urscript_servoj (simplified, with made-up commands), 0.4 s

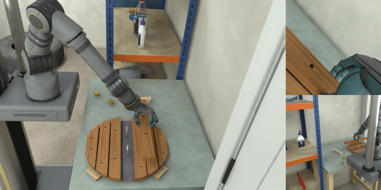R joints 60 29 34 118 42 8 -75, 478 -158 105, 1 0 -100, 100 2 1, 36, tips 13 15 104, 18 64 105, 3 64 105. Torso joints 571. Base. Camera 379 -878 759, 9 81 -58, 100 -6 7
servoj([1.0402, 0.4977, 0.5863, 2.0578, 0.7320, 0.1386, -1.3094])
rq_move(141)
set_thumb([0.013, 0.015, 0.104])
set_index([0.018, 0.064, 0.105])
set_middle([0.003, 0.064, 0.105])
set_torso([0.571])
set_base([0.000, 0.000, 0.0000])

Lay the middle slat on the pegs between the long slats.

servoj([1.4622, 0.4883, 0.8206, 2.2129, 0.7779, 0.1509, -1.5433])
rq_move(189)
set_thumb([0.015, 0.045, 0.095])
set_index([0.017, 0.045, 0.100])
set_middle([0.003, 0.053, 0.102])
set_base([0.000, 0.000, -0.0001])
